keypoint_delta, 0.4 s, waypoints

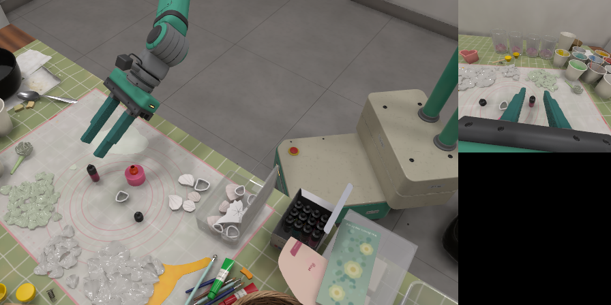R -297 687 553, -61 57 -55, -67 0 74, 45. Camera 794, 0 79 61, 100 0 0

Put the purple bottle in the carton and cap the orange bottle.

R481542481490500511510500489
